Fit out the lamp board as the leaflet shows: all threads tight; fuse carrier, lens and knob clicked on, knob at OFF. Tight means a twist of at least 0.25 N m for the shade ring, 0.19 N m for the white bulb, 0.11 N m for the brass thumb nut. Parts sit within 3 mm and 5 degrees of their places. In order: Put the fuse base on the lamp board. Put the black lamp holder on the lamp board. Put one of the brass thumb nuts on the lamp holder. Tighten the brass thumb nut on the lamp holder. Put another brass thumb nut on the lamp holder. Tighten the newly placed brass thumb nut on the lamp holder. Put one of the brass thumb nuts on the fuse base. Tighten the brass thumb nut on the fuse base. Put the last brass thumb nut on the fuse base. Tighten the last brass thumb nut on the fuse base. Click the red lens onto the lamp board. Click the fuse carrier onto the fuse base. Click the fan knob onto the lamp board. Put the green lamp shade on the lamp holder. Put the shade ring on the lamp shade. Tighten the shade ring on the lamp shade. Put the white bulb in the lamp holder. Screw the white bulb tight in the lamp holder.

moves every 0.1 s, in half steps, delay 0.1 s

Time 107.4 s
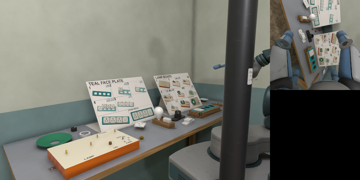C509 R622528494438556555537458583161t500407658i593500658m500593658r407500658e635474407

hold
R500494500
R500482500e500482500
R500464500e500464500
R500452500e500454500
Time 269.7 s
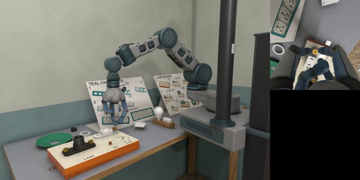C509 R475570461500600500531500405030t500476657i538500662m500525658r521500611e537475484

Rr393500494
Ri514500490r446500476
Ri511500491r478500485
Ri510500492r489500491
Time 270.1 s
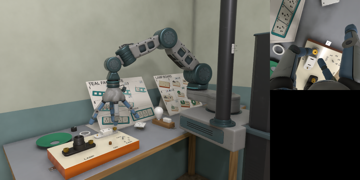C509 R475570462500600500531500405030t500476657i614500646m500525658r388500648e537476484

Rr494500495
hold
hold
R500514500500484498500t500502499m500495498
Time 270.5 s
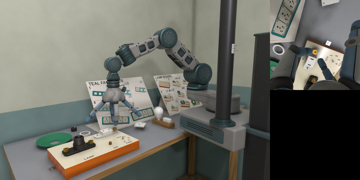C509 R475570462500600500531500405030t500476657i624500638m500525658r377500638e537475484

R500528500500470498500t500508497i497500502m500486494r504500503
R500532500500466500500t500503499i499500501m500494498r501500500
R500526500498466502500t500508497i496500503m500487494r504500504
R502518500498468500500t500499501i501500499m500501501r498500499
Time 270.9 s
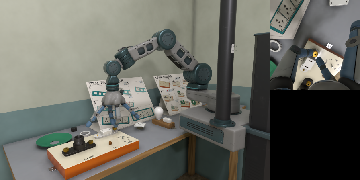C509 R475575462500600500547500412016t500481655i623500639m500516654r378500640e535477483

R501510506500472500500t500504498i496500503m500493497r502500502
R501508532502482500500t500495503i503500498m500510505r497500498
R499508552502492500500m500512506
R477510529m500513506
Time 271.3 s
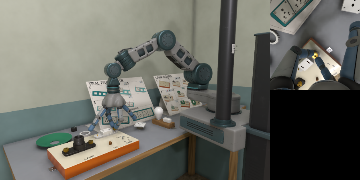C509 R475576462500600499564500424013t500483655i621500641m500514653r379500641e535478484

R460514484m500507504
R481508434
R520510426m500492499e521498468
R564500477m500492498
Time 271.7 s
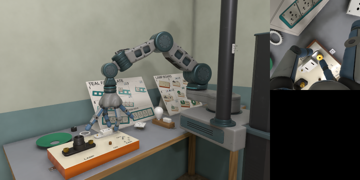C509 R471577461501600500565499424034t500478658i624500638m500531661r376500638e532480482

R564494532m500493498
R520502560t500511496m500495498
R464498560t500510496
R434500523t500502499
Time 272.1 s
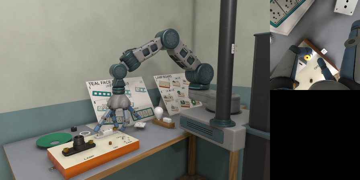C509 R480577463500600500565501424027t500477658i624500638m500523659r376500638e539477485

R441502470
R483498429t500498501
R511496412m500495498
R557504472
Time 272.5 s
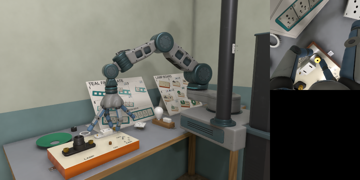C509 R472577462500600500565500424031t500479657i624500638m500528660r376500638e532480483

R560494532
R528502572t500508498m500499500
R470500563t500512496
R436500523t500503499
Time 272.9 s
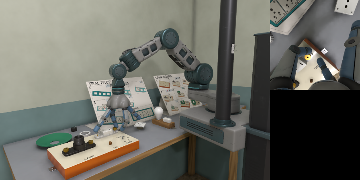C509 R480577463500600500565501424026t500476658i624500638m500521657r376500638e539476484

R440502468e455530476
R481496430t500499501e486516465
R511496410t500499500
R548502461500502502500t500499500m500492497
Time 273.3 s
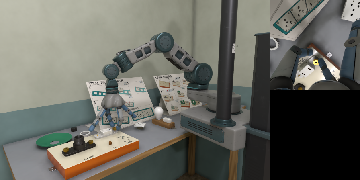C509 R473577463501600500565499424030t500479657i624500638m500528660r376500638e533480483

R561498530m500498499
R528500576t500506498
R477502571t500514496
R436502523t500504499
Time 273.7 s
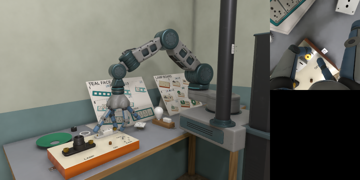C509 R480577463500600500566500425027t500476658i624500638m500521657r376500638e539477485

R440502468t500501500
R482496427t500499500
R515496408
R535496434t500499500m500504502
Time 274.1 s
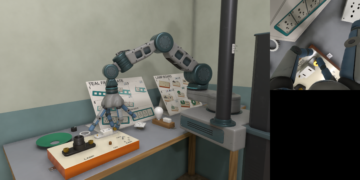C509 R474578467504600501564498423020t500479657i624500638m500518656r376500638e532480484

R556502518
R528502572t500507498
R482504574t500515496
R436500523t500505499e461530508
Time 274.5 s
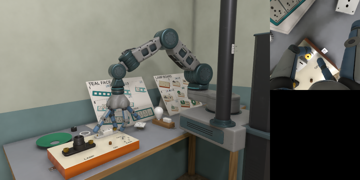C509 R480577463500600500566500425028t500475658i624500638m500522658r376500638e538476484

R441502470500502500500t500501500
R481496432t500499500m500498499
R513498410m500492497
R557504470t500499500
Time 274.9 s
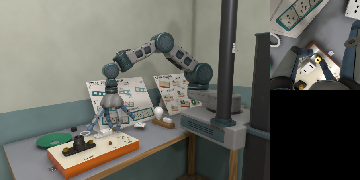C509 R472577462500600499565499424031t500480658i624500638m500529660r376500638e532480483

R562496532m500497499
R528502574
R477498567t500512496
R465500546t500504498
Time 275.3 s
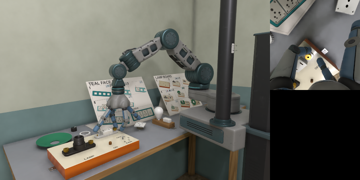C509 R480577464499600500565500424027t500476659i624500638m500521657r376500638e539477485

R484502518t500501500
Rt500499500m500501500
hold
R496502496t500499500
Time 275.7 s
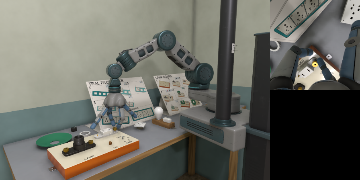C509 R475578469500600500565500424023t500479657i624500638m500521657r376500638e536478487

R473500477
R457498452
R482498425
R512498406m500503502
